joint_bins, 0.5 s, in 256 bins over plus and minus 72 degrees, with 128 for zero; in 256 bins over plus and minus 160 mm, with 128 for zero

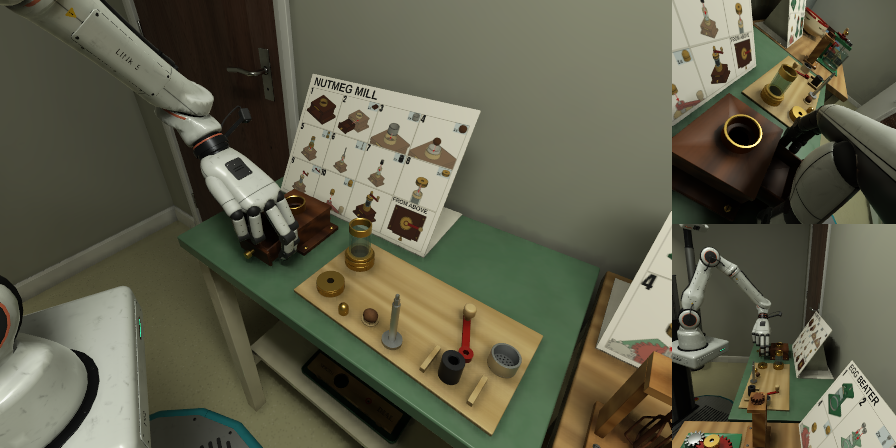R joints -48 16 121 -60 76 116, 439 221 37, 2 1 -100, 42 -91 0, 102, tips 21 5 177, 34 128 178, 9 128 178, -14 57 94, -31 56 85. Torso joints 453. Base. Camera 330 -362 513, 33 72 -61, 90 -43 -2

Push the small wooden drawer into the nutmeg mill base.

123 115 145 129 125 135 192 128 128 128 128 128 128 128 128 128 128 128 128 128 128 128 128 128 128 128
